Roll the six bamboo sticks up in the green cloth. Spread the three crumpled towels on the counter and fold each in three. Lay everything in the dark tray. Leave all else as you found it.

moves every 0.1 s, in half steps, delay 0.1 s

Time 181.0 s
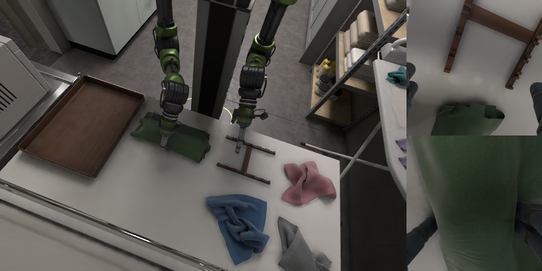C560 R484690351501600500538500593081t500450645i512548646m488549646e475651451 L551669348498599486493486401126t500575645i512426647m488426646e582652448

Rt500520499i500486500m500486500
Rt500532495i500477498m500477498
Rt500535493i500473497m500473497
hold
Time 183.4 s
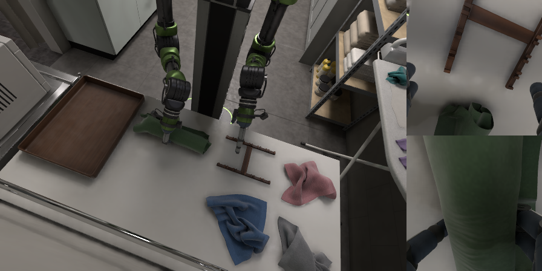C560 R485689354500600500538500593043t500472643i512531646m488532646e475652454 L551669348498599486493486401126t500575645i512426647m488426646e582652448

hold
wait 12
R501502504
hold
R501500504
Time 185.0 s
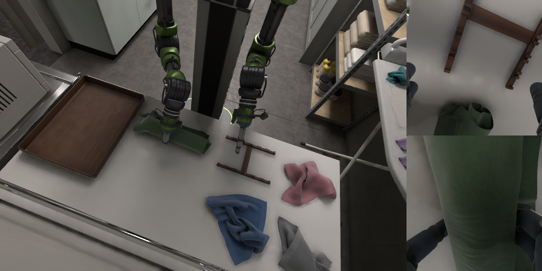C560 R485689354501600500538500593043t500472643i512531646m488532646e475652454 L551669348498599486493486401126t500575645i512426647m488426646e582652448

R501498504
hold
R501496504
hold
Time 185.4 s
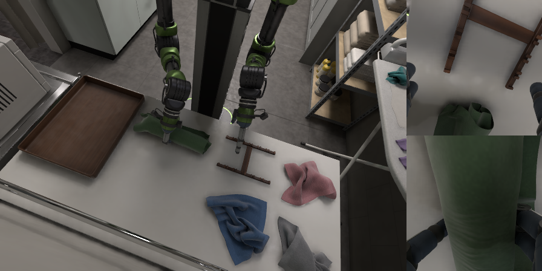C560 R485689354501600500538500593043t500471644i512531646m488532646e475652454 L551669348498599486493486401126t500575645i512426647m488426646e582652448

R501494502
R501492502
hold
R501492502
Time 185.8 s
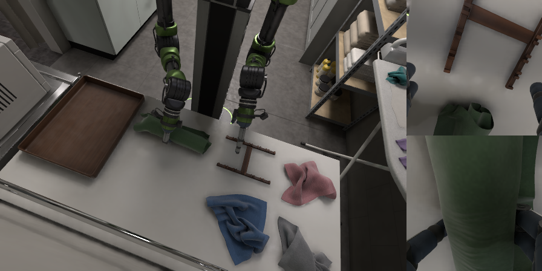C560 R485689355501600500538500593043t500471644i512532646m488532646e475652454 L551669348498599486493486401126t500575645i512426647m488426646e582652448

R501492502
R499492502
R499492502
hold
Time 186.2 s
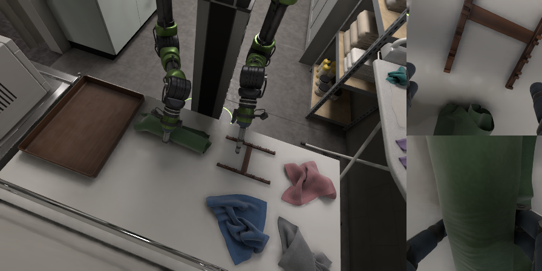C560 R485688355501600500538500593043t500471644i512532646m488532646e475652454 L551669348498599486493486401126t500575645i512426647m488426646e582652448

R501492502
hold
R500490500
hold
